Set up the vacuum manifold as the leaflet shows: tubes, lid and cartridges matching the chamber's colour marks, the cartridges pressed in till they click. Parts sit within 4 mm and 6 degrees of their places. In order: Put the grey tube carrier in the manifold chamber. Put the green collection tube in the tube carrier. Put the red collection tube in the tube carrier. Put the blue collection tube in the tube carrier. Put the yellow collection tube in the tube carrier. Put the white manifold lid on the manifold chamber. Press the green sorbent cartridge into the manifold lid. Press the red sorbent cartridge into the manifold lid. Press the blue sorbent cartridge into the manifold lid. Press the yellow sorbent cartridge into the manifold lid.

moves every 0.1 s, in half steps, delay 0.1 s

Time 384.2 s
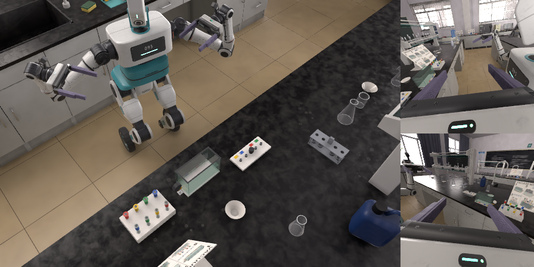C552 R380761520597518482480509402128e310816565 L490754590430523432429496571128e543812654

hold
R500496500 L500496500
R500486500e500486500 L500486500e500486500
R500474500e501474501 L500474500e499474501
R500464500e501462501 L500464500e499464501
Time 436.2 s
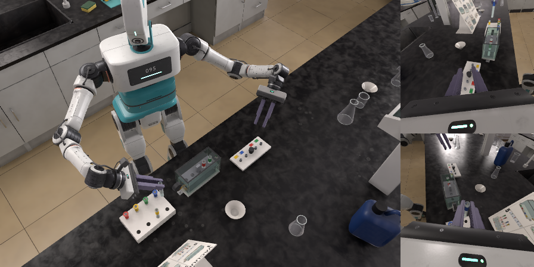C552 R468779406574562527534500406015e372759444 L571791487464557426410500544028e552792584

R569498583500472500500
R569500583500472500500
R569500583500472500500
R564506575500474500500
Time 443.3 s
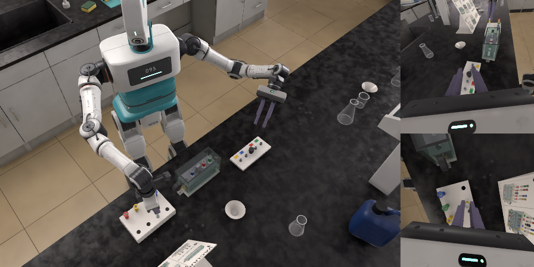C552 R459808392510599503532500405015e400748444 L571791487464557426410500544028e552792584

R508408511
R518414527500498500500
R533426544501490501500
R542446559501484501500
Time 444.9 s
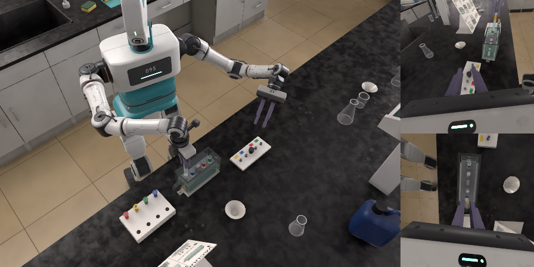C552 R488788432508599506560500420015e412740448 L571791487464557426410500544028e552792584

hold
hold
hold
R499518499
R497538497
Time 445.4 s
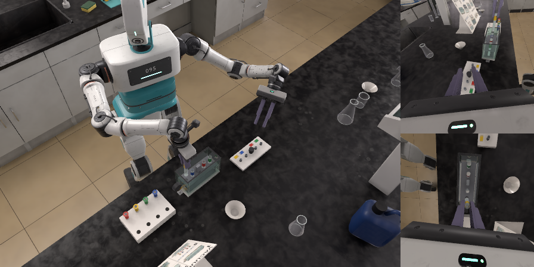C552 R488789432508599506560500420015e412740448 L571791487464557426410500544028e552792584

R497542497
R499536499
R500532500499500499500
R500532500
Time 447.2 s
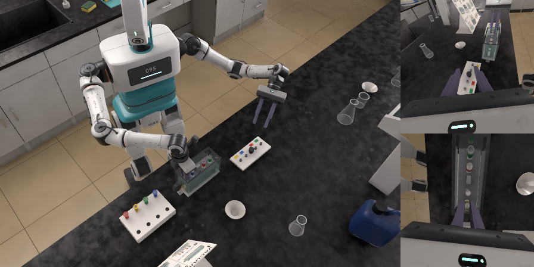C552 R487812432509599506560499420023e409752447 L571791487464557426410500544045e551792584

hold
R500488500 L499508496
R500468500 L496520490
R497448497 L492536483
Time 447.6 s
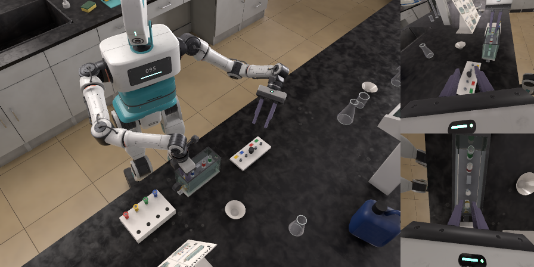C552 R487811432509599506560499420026e409752447 L571792487464557426410500544045e551792584

R490434496 L487550476
R482442493504508496500 L487558473
R473472490510518487500 L487560473
R466498486513524482500 L489550477500498500500e480522489
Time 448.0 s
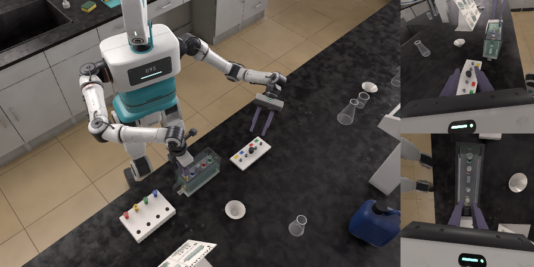C552 R485799431510599506558499419026e407746446 L568802482463557427410500545045e548796582

R460510483513526479500 L490536482
R458512483511526477500 L496520490
R458512483511526477500
R458512480510526479500 L500502500
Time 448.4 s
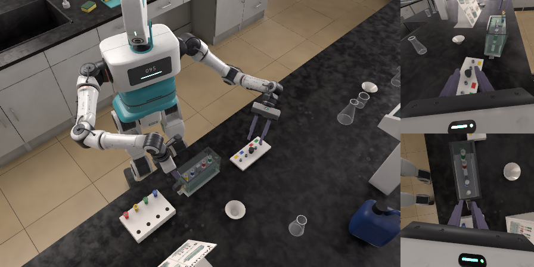C552 R477800427528595511541499409026e388752442 L566811478464557426410500544045e545800581

R456514479508526477500
R456514479507526476500
R456512479506526477500
R456510479504526476500
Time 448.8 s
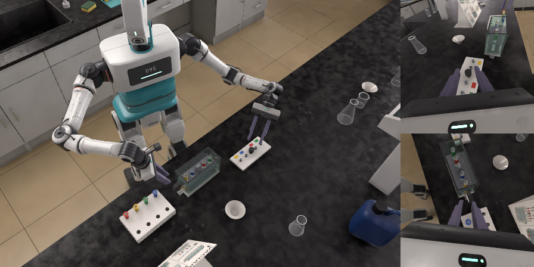C552 R467803423546588509521499402026e368759445 L566811478464557426410500544045e545800581

R458512477504526476500
R456512476501526476500
R456510476500524477500
R453510476499524476500
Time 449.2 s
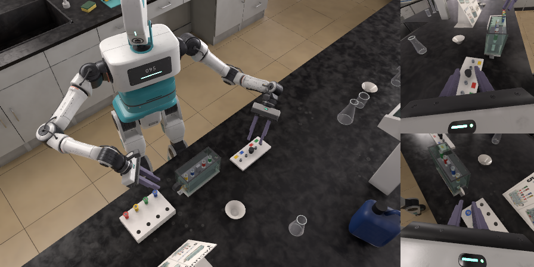C552 R457805418563578500501499400026e349763452 L566811478464557426410500544045e545800581

R455510475499526476500
R455510475499526476500
R456510476497524477500
R463510480496520482500
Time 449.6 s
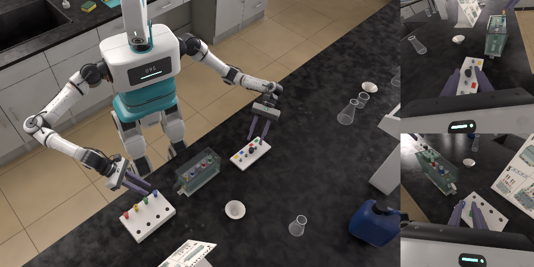C552 R447807412575565486481500402026e334763462 L566811478464557426410500544045e545800581

R473506484496516487500
R484502490497510492500
R494500497
hold
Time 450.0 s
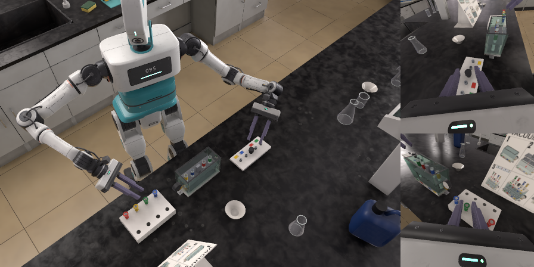C552 R441808409579556474469500405026e327760469 L566811478464557426410500544045e545800581

hold
hold
hold
L496514493
L492530486
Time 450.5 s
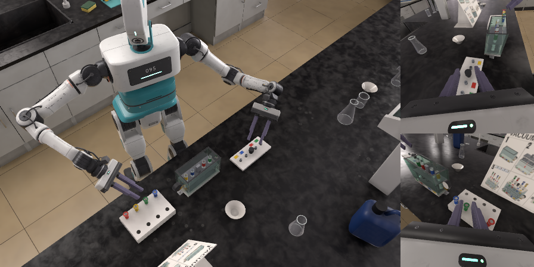C552 R441808409579556474469500405026e327760469 L566811478464557426410500544045e545800581

L490540482
L492542480
L492536483
L493528487
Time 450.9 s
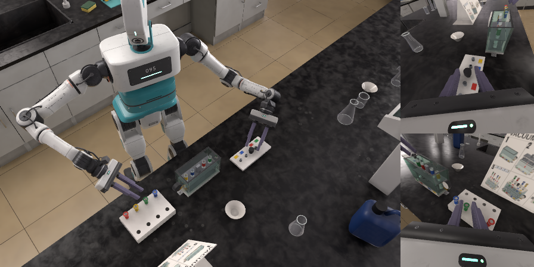C552 R441808409579556474469500405026e327760469 L564820474464557426410500544045e543802579

L497516494501500499500
hold
hold
hold
hold
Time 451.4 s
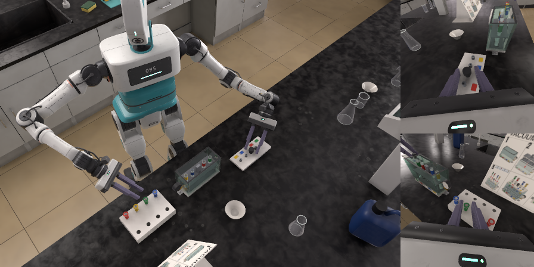C552 R441808409579556474469500405026e327760469 L564823473464558427410500544045e542803578

L500500500500500500460
L500500500500500500460
L500500500500500500460
hold
L500500500500500500463
hold
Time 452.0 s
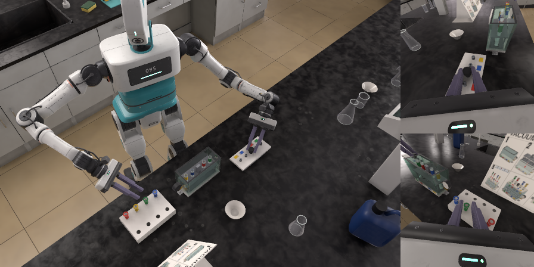C552 R441808409579556474469500405026e327760469 L564823473464558427410500544025e542803578

L500488500
L500468500
L500438497e514488492
L500414500e520482486
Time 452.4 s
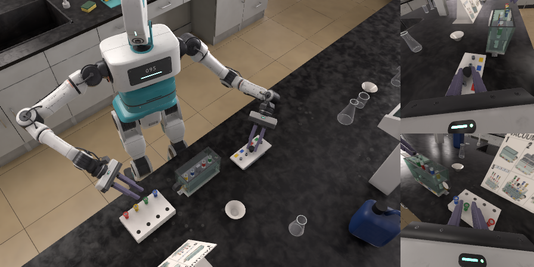C552 R441809409579556474469500405026e327760469 L564818473464558427410500544025e543802578

R499500499 L494402497
L487398493
L470408484
L445426473
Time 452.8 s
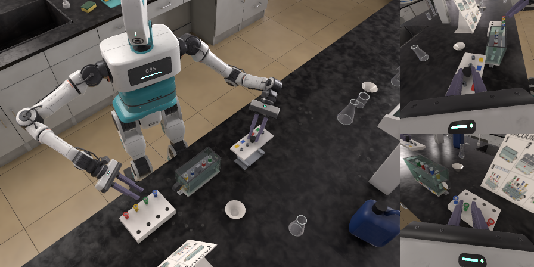C552 R441808408579556474469500405026e327760469 L562797472464558427410500544025e548797575

L425450465e496502467
L414472459e484514465
L408488456e480518466
L408496456e479518465
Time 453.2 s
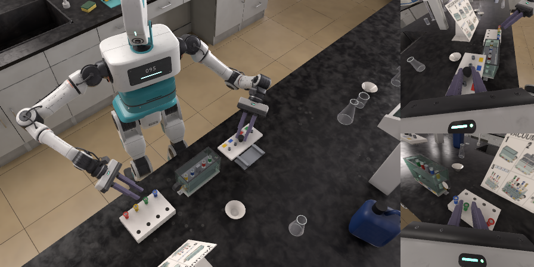C552 R441809408579556474469500405026e327760469 L544788463465558427410500544025e548796568

L408498456e476516462
L407498458e475514458
L405498456
L408498456
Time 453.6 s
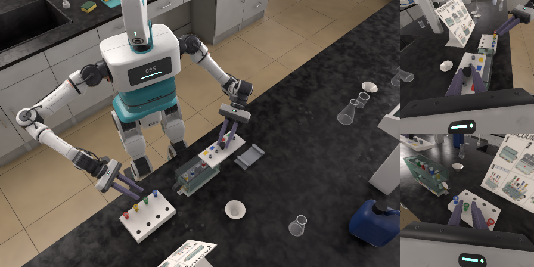C552 R441809408579556474469500405026e327760469 L524788453465558427410500544025e543799559

L411500459
L414502459e462510453
L431510468e463514466
L459520482
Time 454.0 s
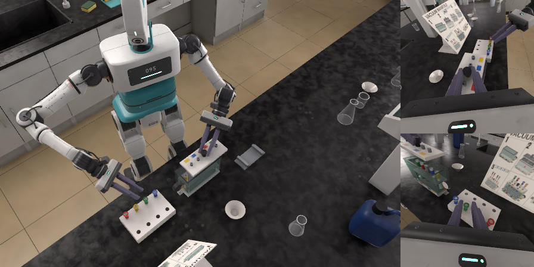C552 R441808408579556474469500405026e327760469 L504789444464558427410500544025e536801548

L482520493
hold
L499502501
hold
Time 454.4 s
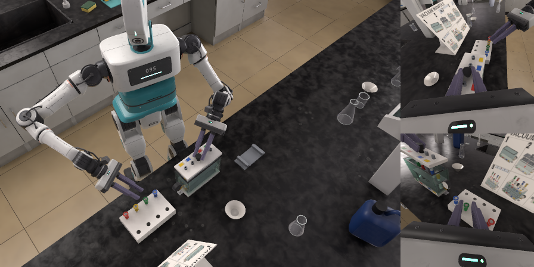C552 R441809408579556474469500405026e327760469 L500792442464558427410500544025e533803547

hold
hold
L500508500
L501518501
L500520503
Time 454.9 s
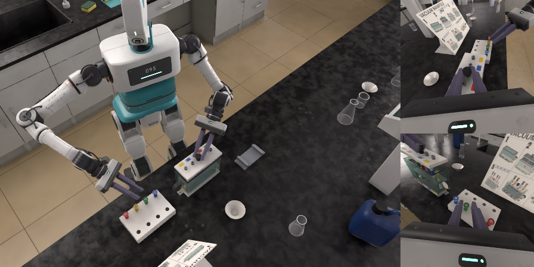C552 R441809408579556474469500405026e327760469 L500793442464558427410500544025e533803547

L499516501
L500514500
L501512501
L500510500
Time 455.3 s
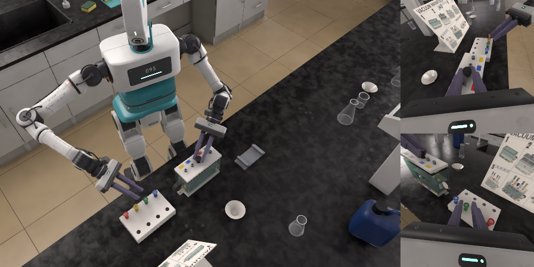C552 R441809408579556474469500405026e327760469 L500797442464558427410500544025e532805550

L500510500
hold
hold
R500500500500500500504 L500502500500500500520
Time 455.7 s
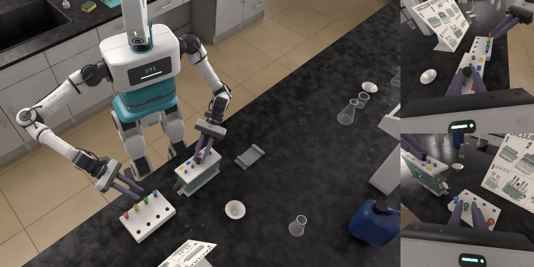C552 R441809408579556474469500405026e327760469 L500799442464558427410500544025e532806551

hold
hold
hold
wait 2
R501502501 L501496501
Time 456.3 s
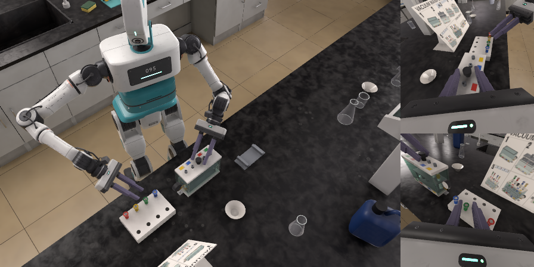C552 R441809408579556474469500405030e327760469 L500799442464558427410500544045e532806551

R507518499 L504482510
R516536496 L510464518
R518548493 L516452530
R520552494 L524446541
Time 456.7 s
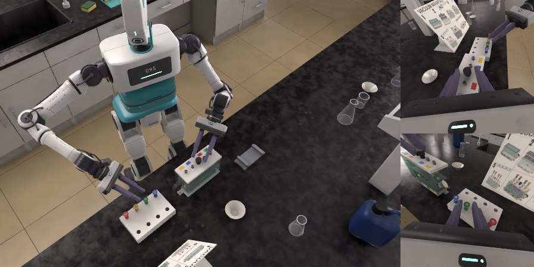C552 R442812408579556475469500405030e328763468 L501795445464558427410500544045e533805551

R517546494 L538454558e527488524
R514536494 L550466569
R508520497 L554476576
L555480578
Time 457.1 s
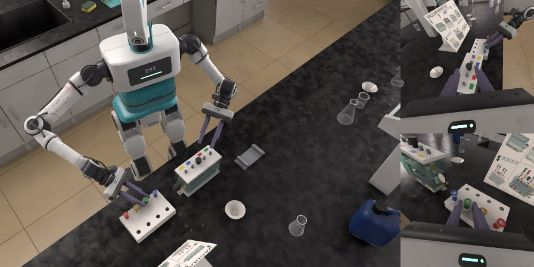C552 R446823407579556475469500405030e333769466 L509785457464557426410500544045e540802557

L557480579e521494566
L555480578e514494562
L554482574e513492558
L550484566e511492551
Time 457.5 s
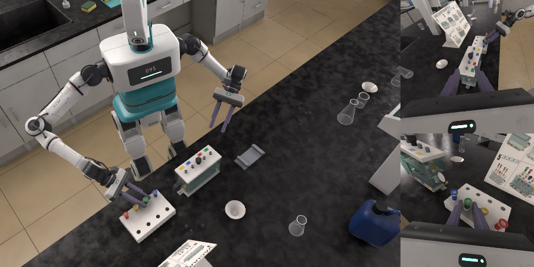C552 R447823407579556474469500405030e333769465 L522780474464557426410500544045e545800571

L538486552500500500500
L525492537
L513498518
L504500504
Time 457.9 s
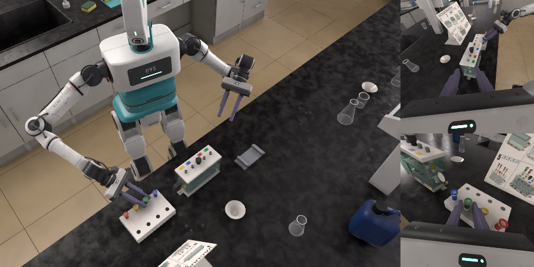C552 R447823407579556474469500405030e333769465 L530777486464557426410500544045e546799581

hold
hold
hold
R500502500500500500470
hold
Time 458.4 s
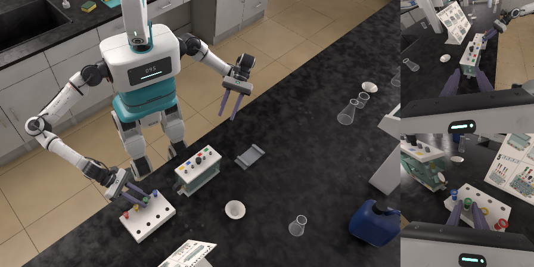C552 R447823407579556474469500405030e333769465 L531777487464557426410500544045e546799581

R500500500
hold
hold
hold
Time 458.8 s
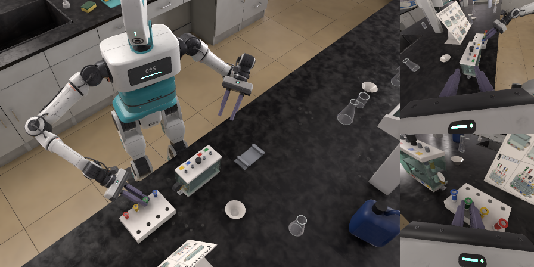C552 R447823407579556474469500405015e333769465 L531777487464557426410500544045e546799581

R500488500
R500468500
R500444500
R500420500
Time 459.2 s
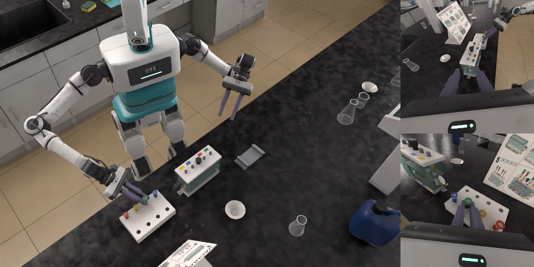C552 R446819407579556474469500405015e332768465 L531777487464557426410500544045e546799581

R500406500
R501400501
R510400507
R523404514
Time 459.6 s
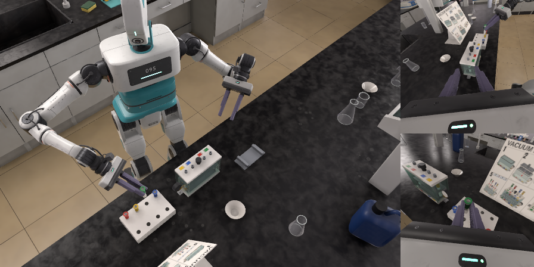C552 R447797407579556474469500405015e330761465 L531777487464557426410500544045e546799581

R542418528500494500500
R561438544500484500500e540496466
R576462554500478500500
R585482559499478499500
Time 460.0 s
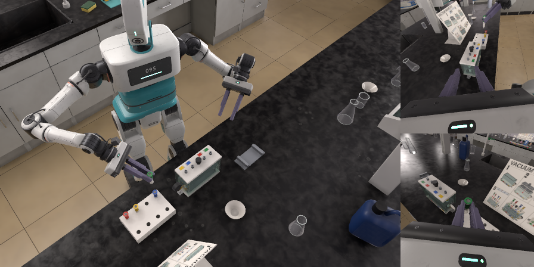C552 R457781414580556480476500403014e335759460 L531777487464557426410500544045e546799581

R586494561500480497500
R585498562501480499500
R583500561500480500500
R585500559500480500500
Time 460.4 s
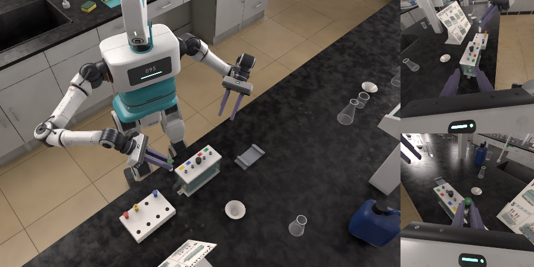C552 R477780428583556494492500400014e349763452 L531777487464557426410500544045e546799581

R586500561500480500500
R585500562499482499500
R585500562500482500500e579500483
R583500561500482500500
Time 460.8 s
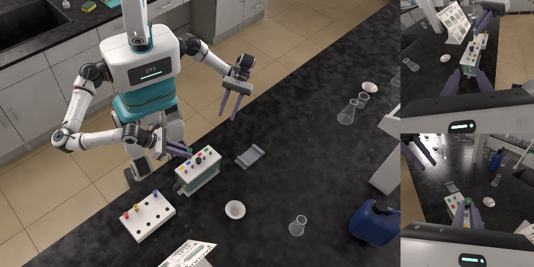C552 R496780442583556506507500400014e367766446 L531777487464557426410500544045e546799581

R581504558500480500500
R575510555500482497500
R558518544500486497500
R533528524
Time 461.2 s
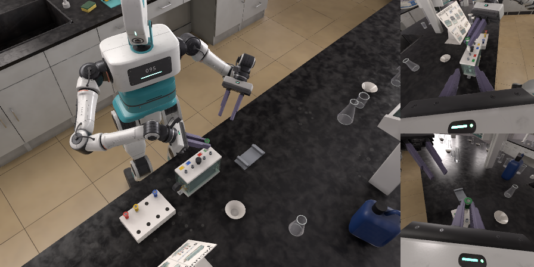C552 R513781455581556518522500402014e385766445 L531777487464557426410500544045e546799581

R511524508500498500500
R501512501
hold
hold
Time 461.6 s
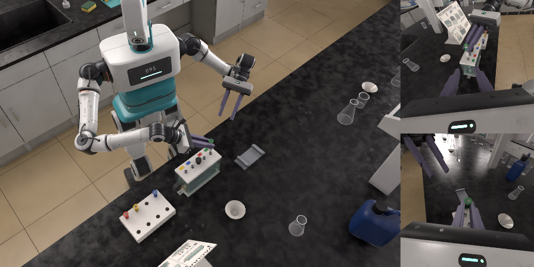C552 R516786457581556519524500403014e389768446 L531777487464557426410500544045e546799581

R500500500
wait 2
R501508499
R500516497
R499520499
R500520500
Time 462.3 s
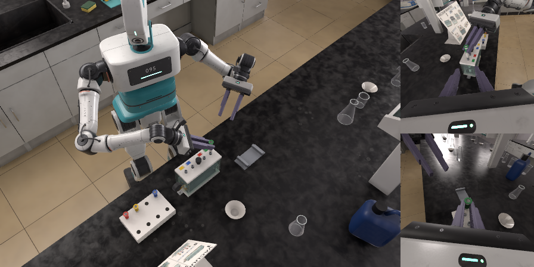C552 R516788456581556519524500403014e389769446 L531777487464557426410500544045e546799581

R500520500
R500524500
R500522500
hold
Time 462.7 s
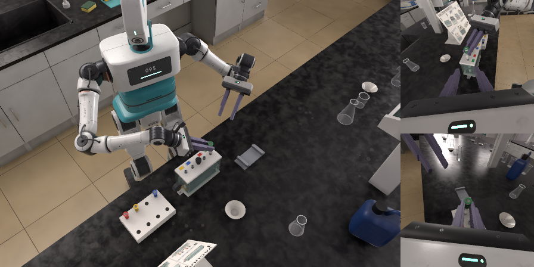C552 R516790456581555519523499403014e388771447 L531777487464557426410500544045e546799581

R500508500
R500502500
hold
hold
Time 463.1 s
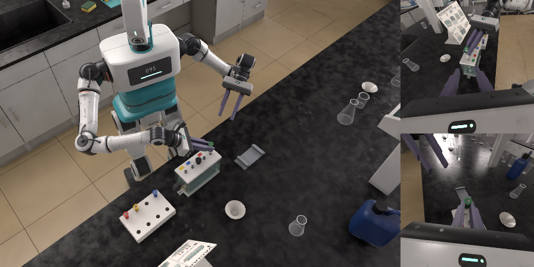C552 R516790456581556519524500403014e388771447 L531777487464557426410500544045e546799581

R500502500500500500516
hold
hold
hold
R499496499
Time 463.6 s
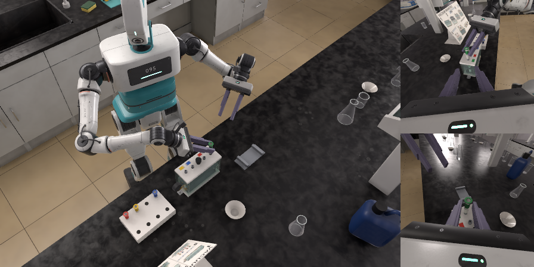C552 R516791456581556519524500403030e388771447 L531777487464557426410500544045e546799581

R484484496
R466472489
R443474475500504500500
R426484460499506501500
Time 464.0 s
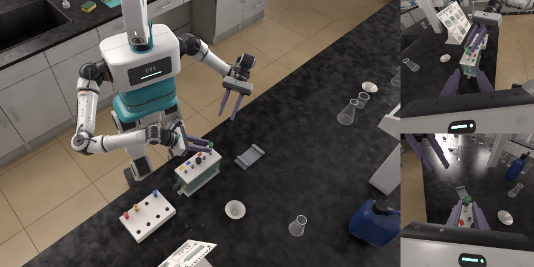C552 R511787454581556519523500403030e385770446 L531777487464557426410500544045e546799581

R418502449501506501500
R417518442501508501500
R417526439500508500500
R417524439500508500500
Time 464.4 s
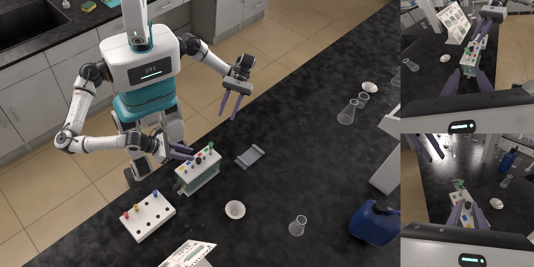C552 R492788443582556514517500401030e368769447 L531777487464557426410500544045e546799581

R417524439501510501500
R417524436499510501500
R417526436499510501500
R415526438501510501500
